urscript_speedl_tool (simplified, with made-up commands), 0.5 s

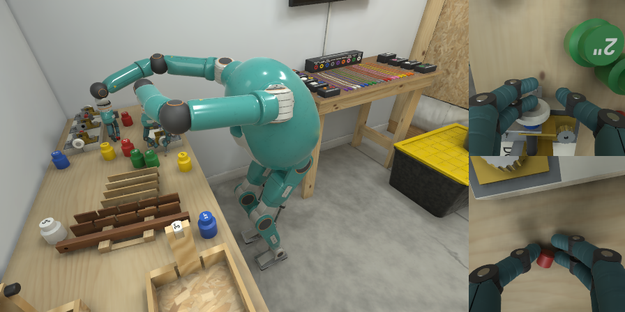R -625 566 1026, -7 100 1, -24 -2 97, 13, tips 0 -16 145, 12 13 146, -12 15 147. L -349 518 863, 0 100 0, -94 0 -35, 20, tips 0 19 146, 12 -18 147, -12 -18 147. Base. Camera 1443, -4 57 82, 100 7 0

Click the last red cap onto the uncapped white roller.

right: speedl(in_tool([-0.014, -0.003, -0.032, 0.00, -0.03, 0.07]), a=5)
right: rq_move(255)
right: set_thumb([0.000, 0.038, -0.021])
right: set_index([0.000, -0.031, -0.013])
right: set_middle([0.000, -0.037, -0.018])
left: speedl(in_tool([0.000, 0.000, 0.000, 0.00, 0.00, 0.00]), a=5)
left: rq_move(214)
left: set_thumb([0.000, 0.000, 0.000])
left: set_index([0.000, 0.000, 0.000])
left: set_middle([0.000, 0.000, 0.000])
set_base([0.000, 0.000, 0.000])
